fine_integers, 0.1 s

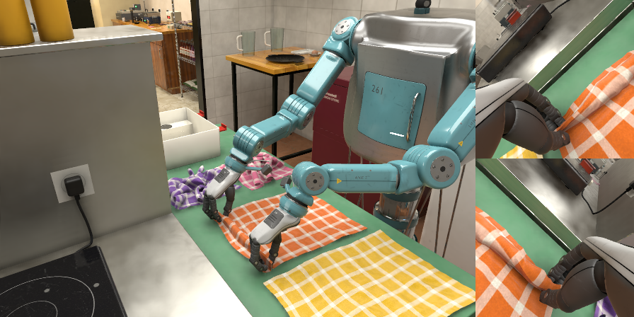R 625 -115 16, 0 0 -100, 100 -1 0, 7, tips 15 35 125, 21 56 126, 4 58 126. L 626 103 16, 0 0 -100, -100 0 0, 8, tips 15 -35 125, 21 -56 126, 4 -59 125. Base. Camera 1006 643 601, -45 -78 -44, -86 51 -3
62531,-11465,1561,22287,22114,24,696,1489,3488,12490,2088,5558,12572,428,5811,12557,62575,10320,1562,-22200,22213,-63,765,1498,-3460,12486,2092,-5591,12569,436,-5859,12504,0,0,0

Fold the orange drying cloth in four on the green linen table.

62487,-11552,1145,22308,22116,-37,0,1489,4088,12490,2088,4958,12572,428,5211,12557,62569,10324,1162,-22214,22216,-1,0,1498,-4060,12386,2092,-4991,12469,436,-5459,12504,-20,-18,1
